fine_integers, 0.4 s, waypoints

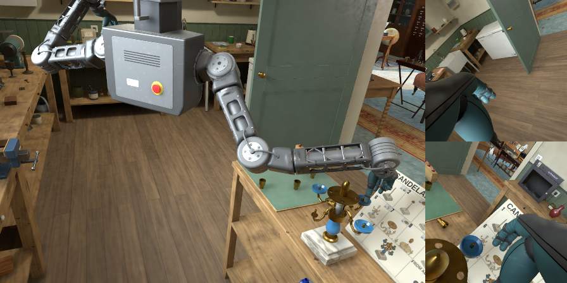R 35 -812 270, 2 1 -100, 92 -39 2, 66, tips 15 6 124, 24 87 125, 7 88 126, -10 40 66. L 325 501 572, 0 0 -100, -100 0 0, 96, tips 15 12 123, 21 -106 124, 4 -106 125, -13 -107 122. Base. Camera -964 -666 861, 81 36 -46, 43 -90 6
3516,-81198,27049,26106,17342,342,6625,1531,619,12442,2379,8718,12522,667,8771,12556,-984,4010,6557,32483,50090,57160,-22205,22218,20,9600,1503,1198,12309,2111,-10565,12424,400,-10619,12530,-1256,-10691,12154,0,0,0

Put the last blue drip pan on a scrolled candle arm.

14388,-79864,30695,25416,18374,323,6647,1496,579,12443,2379,8774,12523,672,8763,12558,-986,4048,6515,32483,50113,57195,-22206,22214,15,9600,1501,1195,12310,2112,-10563,12425,400,-10616,12531,-1257,-10692,12153,1,-1,0
